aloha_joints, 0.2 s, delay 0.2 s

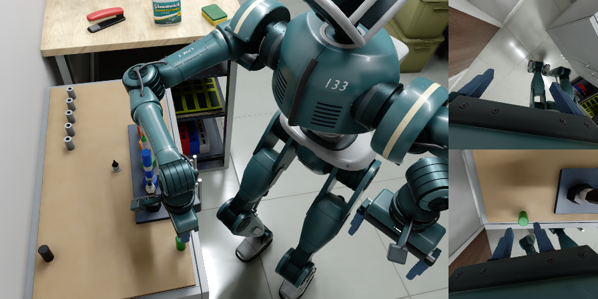R joints 78 19 -82 88 -102 94 89, 474 -43 97, 0 -1 -100, -36 -93 1, 40. L joints -2 110 22 130 -61 92 -136, 298 320 276, 0 0 -100, 0 -100 0, 110. Torso joints 376. Base. Camera 751 323 939, -48 -43 -77, -70 71 4
[-0.031, 1.926, 0.391, 2.263, -1.073, 1.602, -2.365, 1.00, 1.353, 0.333, -1.423, 1.538, -1.778, 1.645, 1.551, 0.36, 0.376, 0.000, 0.000, 0.000]

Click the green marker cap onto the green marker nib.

[-0.031, 1.926, 0.391, 2.262, -1.072, 1.602, -2.366, 1.00, 1.328, 0.338, -1.437, 1.533, -1.801, 1.613, 1.525, 0.36, 0.376, 0.000, 0.000, 0.000]
